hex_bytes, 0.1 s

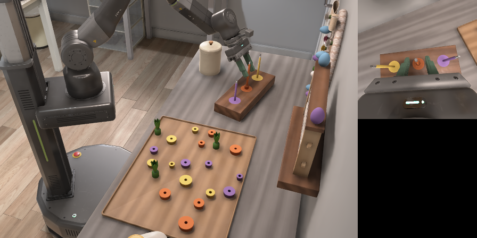R 269 803 1251, 46 82 -36, -62 0 -79, 41. Base. Camera 934, -1 64 77, 100 1 0

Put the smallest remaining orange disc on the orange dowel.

8AB83271B7EC7F5812A01800800800
